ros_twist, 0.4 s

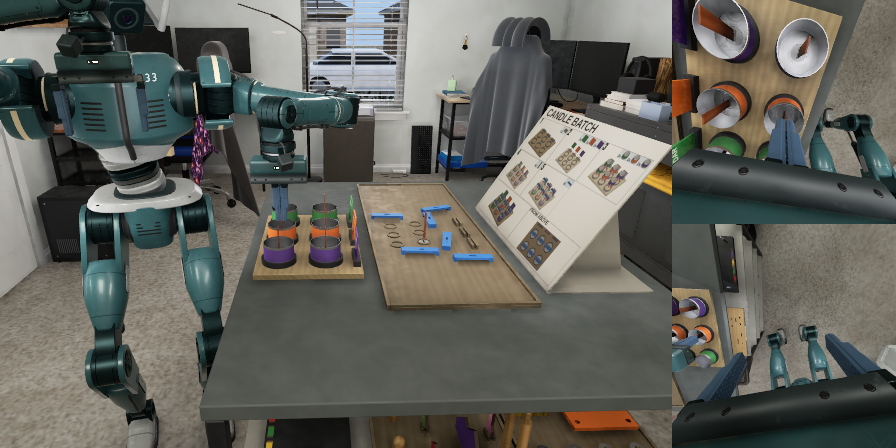R 416 1 275, 0 0 -100, 0 -100 0, 110. L 413 299 75, 0 0 -100, -28 -96 0, 0. Base. Camera 1312 128 430, -88 28 -38, 31 95 0

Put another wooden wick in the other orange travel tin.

right_twist: {linear: {x: 0.000, y: 0.000, z: 0.000}, angular: {x: 0.00, y: 0.00, z: 0.00}}
right_gripper: {position: 0.110}
left_twist: {linear: {x: 0.001, y: -0.001, z: 0.000}, angular: {x: 0.00, y: -0.01, z: 0.00}}
left_gripper: {position: 0.013}
cmd_vel: {linear: {x: 0.000, y: 0.000}, angular: {z: 0.000}}
